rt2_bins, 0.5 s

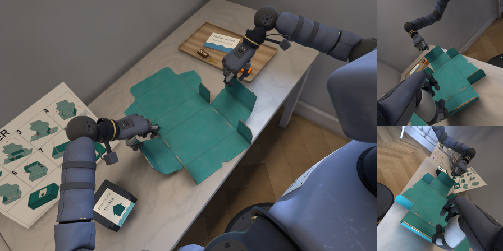R 508 -165 157, 0 11 -99, 0 99 11, 13, tips 17 27 105, 17 66 108, 6 43 74, -10 41 63, -22 39 58. L 509 200 157, 0 -10 -100, 0 100 -10, 14, tips 17 -26 106, 17 -66 108, 7 -44 73, -10 -41 64, -22 -40 56. Base. Camera 88 238 811, 50 -22 -84, -58 -81 -13

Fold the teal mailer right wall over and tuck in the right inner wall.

0 135 215 127 134 127 128 223 127 128 129 128 128 128 128 128 128 128 127 129 128 128 128 69 86 119 128 128 128 221 128 128 128 128 128 128 128 128 128 128 128 130 129 128 130 128 128 128
